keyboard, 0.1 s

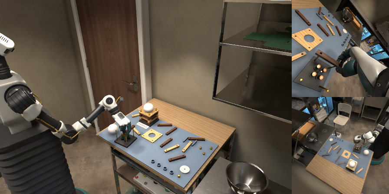R -170 854 1100, -4 100 -3, 82 2 -57, 12, tips 15 34 124, 24 61 125, 6 61 125, -10 43 56, -22 42 50. Base. Camera 983, -2 48 87, 100 5 0

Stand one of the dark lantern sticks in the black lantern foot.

> f2 s1 x12
